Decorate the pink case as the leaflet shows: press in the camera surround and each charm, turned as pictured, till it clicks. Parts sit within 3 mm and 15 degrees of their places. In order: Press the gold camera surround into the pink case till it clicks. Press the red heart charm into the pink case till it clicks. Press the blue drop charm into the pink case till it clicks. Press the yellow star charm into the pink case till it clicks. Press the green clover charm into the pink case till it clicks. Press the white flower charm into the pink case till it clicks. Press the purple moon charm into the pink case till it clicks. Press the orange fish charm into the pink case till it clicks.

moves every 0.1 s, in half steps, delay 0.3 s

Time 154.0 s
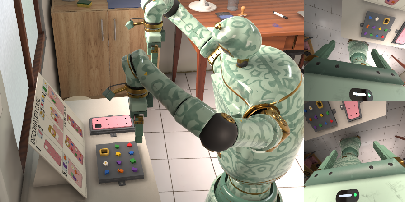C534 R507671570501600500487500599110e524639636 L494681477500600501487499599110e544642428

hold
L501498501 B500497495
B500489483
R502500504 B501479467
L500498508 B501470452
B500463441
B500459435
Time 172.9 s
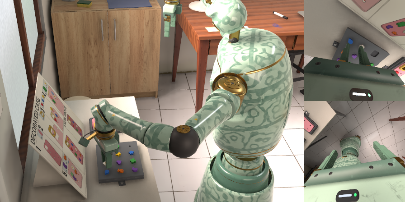C534 R527671644501600500526500597110e567640699 L468738495500600500455500589026e530677458

hold
L499508499
L497516497
L499518499
L501514501
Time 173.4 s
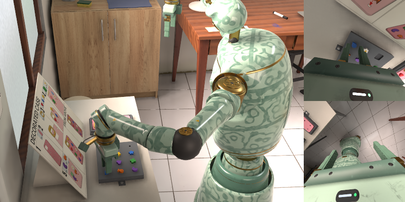C534 R527671644501600500526500597110e567639698 L468739494500600500455500589026e530677458

hold
L500502500
L500500500
L503500500500500500474
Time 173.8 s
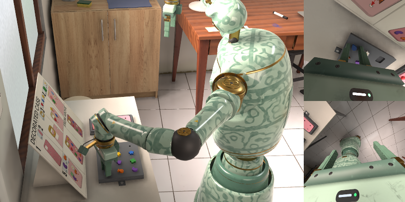C534 R527671644501600500526500597110e567640698 L468743493500600500455500589026e529678458

L503498500
hold
L500498500
L500492500
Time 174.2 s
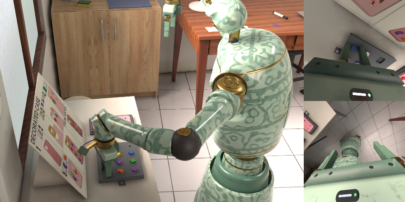C534 R527671644501600500526500597110e567640698 L468743493500600500455500589014e530678458

L500480500
L499470516500506500500
L498464544500518500500
L495470571499526499500e462482527
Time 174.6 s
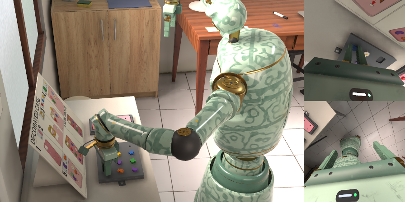C534 R527671644501600500526500597110e567640698 L468742493500600500455500589014e530677458

L492484592499530499500
L491496602500532500500
L493500607503534500500
L493500607503534500500
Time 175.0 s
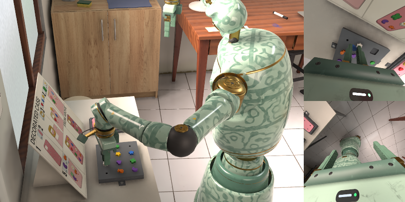C534 R527671644501600500526500597110e567640698 L466735505500600499468501595014e522674463

L491498605500532500500
L491498605500532500500
L493500607501532501500
L493500607501532501500
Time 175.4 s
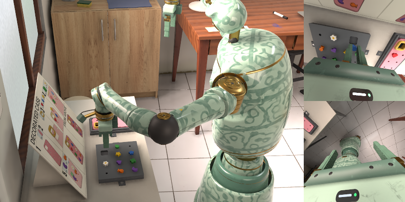C534 R527671643501600500526500597110e567640698 L464735528500600499493501600014e510673476

L493498604501532501500
L493500604501532501500
L492502598501530501500
L493508582501526501500
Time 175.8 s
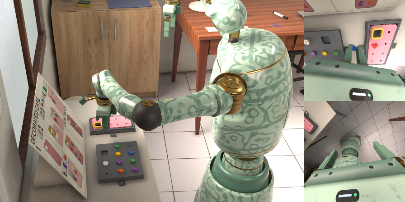C534 R527671644501600500526500597110e567640698 L462735551500600499517501598014e500674493

L494518554501518501500
L497518527501510501500
hold
hold
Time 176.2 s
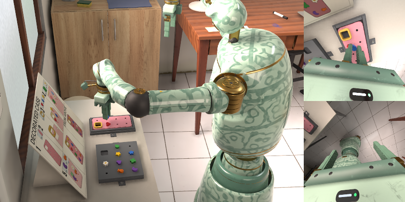C534 R527671644501600500526500597110e567640698 L460737570500600499538500593014e495676509

hold
hold
L500504500
L500510500
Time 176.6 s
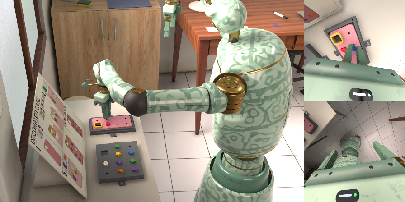C534 R527671644501600500526500597110e567640698 L460739572500600500540500592014e495677510

L500512500
L501512499
L501512499
L500514500
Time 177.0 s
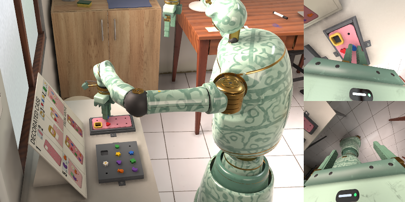C534 R527671644501600500526500597110e567640698 L460741572500600500540500592014e495678510

L500516500
L500522500
L501522499
hold
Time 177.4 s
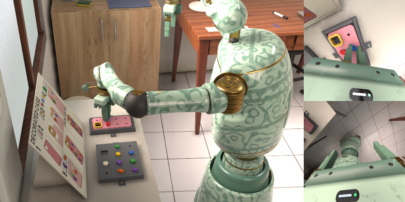C534 R527671643501600500525500597110e567640698 L460742572499600500540500592014e495679510

L501514499
L501508499
L500502500
L500496500
hold
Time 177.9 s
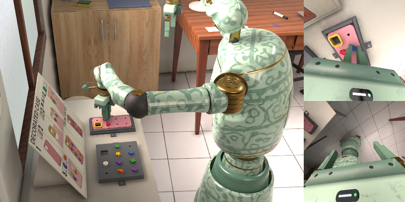C534 R527671644501600500526500597110e567640698 L460742572499600500540500592014e495679510

hold
hold
hold
L501500499500500500514
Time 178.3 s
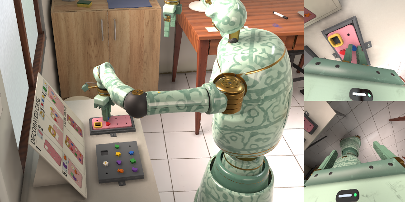C534 R527671644501600500526500597110e568640698 L460742572500600500540500592014e495679510

hold
hold
hold
L501496501
L501486501
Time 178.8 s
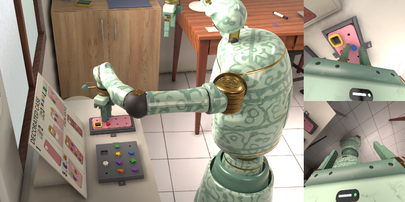C534 R527671644501600500526500597110e567640698 L460742572500600500540500592028e495679510

L503474494500502500500
L510470468500510500500
L517472440500522500500
L524482414500528500500
L528492401499532499500
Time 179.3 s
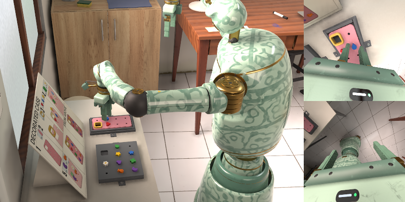C534 R527671644501600500526500597110e567640698 L460739571500600500542500591028e495676507

L532498396499532499500
L532500396499532499500
L531502394499534499500
L531502394499534499500
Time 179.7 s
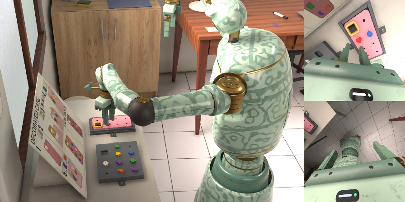C534 R527671644501600500526500597110e567640698 L465735553500600500560500580028e502677488

L529502397499532499500
L526506405499530499500
L519514431499522499500
L513520458499514499500
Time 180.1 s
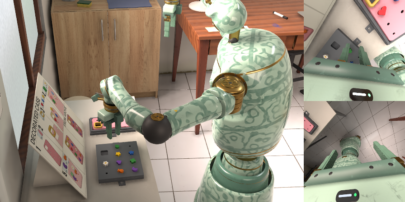C534 R527671644501600500526500597110e567640699 L473736528500600500580500561028e515679469

L507514480
hold
hold
hold
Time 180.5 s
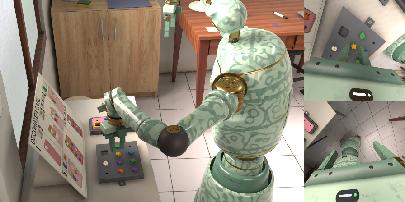C534 R527671644501600500526500597110e567640699 L476739518500600500586500551028e523680463

L501508501
L500518503501500501500
L499520501
L500514500
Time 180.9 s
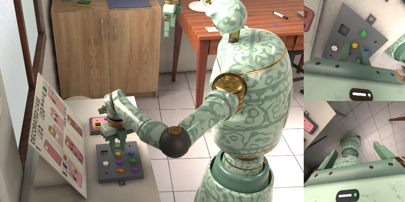C534 R527671644501600500526500597110e567640698 L476740517500600500586500551028e522680463

hold
L501502499
hold
L500498500500500500472
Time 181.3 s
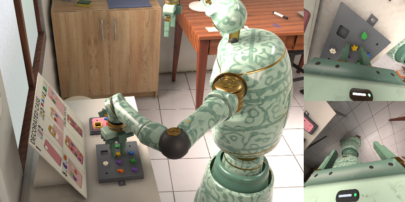C534 R527671644501600500526500597110e567640698 L476743518500600500586500551028e522681463

L501498501
hold
hold
L500492500
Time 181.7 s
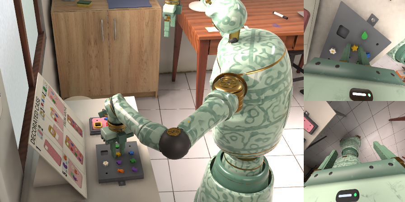C534 R527671644501600500526500597110e567640698 L476743518500600500586500551017e523681463

L500480500
L495470512500502500500
L486464530500508500500e474482523
L473470554500512500500
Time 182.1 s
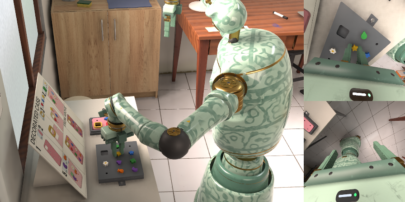C534 R527671644501600500526500597110e567640698 L476740518500600500586500551017e523681463

L466484574500514500500
L462494584500516500500
L459498584500516500500
L458498586501516501500
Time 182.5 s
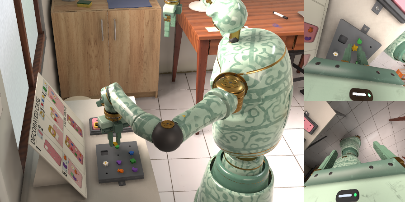C534 R527671644501600500526500597110e567639698 L469735531500600500591500543017e514678471

L459498587500516503500
L460498586500514503500
L460500586501514501500
L460502583501516501500
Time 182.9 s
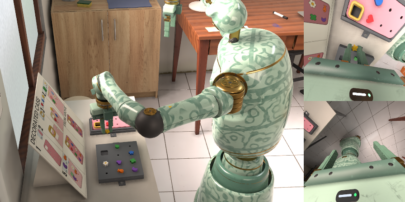C534 R527671644501600500526500597110e567639698 L461735547501600500595500533017e502679488

L463504577501516501500
L471510562500512503500
L481518539500506503500
L490516520501504501500
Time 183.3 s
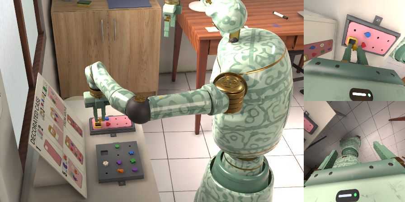C534 R527671644501600500526500597110e568639698 L452736565501600500598499522017e495680507

L497508506501502501500
hold
hold
hold
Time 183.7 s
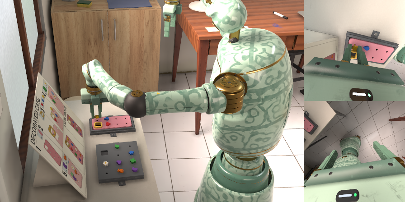C534 R527671644501600500525500597110e568639698 L449739570500600500598500518017e494682514

L500506500
L500512500
L503514500
L503512500
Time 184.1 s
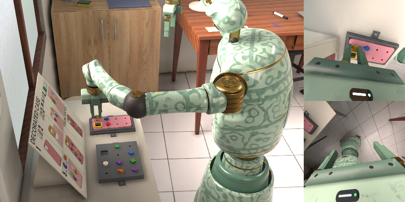C534 R527671644501600500526500597110e568639698 L449739570500600500598500518017e494682514

L501512499
L500512500
L500516500
L500522500
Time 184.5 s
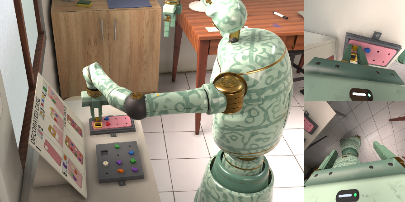C534 R527671644501600500526500597110e568639698 L450742570500600500598500518017e494684514

hold
hold
L500514500
L500508500
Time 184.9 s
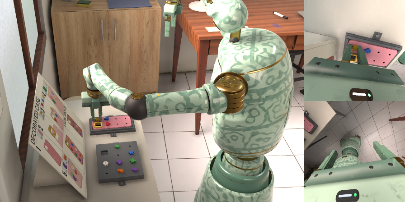C534 R527671644501600500525500597110e567639698 L450742570499600500598501518017e494684514

L500502500
L500496500
hold
hold
hold
